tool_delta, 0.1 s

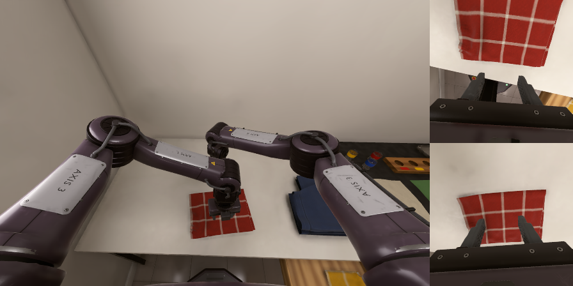R 12 653 395, 0 100 0, 99 0 12, 60. L 32 653 222, -1 100 0, 99 1 13, 60. Base. Head 0 46. Camera 1642, 0 72 69, 100 0 0

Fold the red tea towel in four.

R501500521 L500500521500500500500 B500500500 E500501
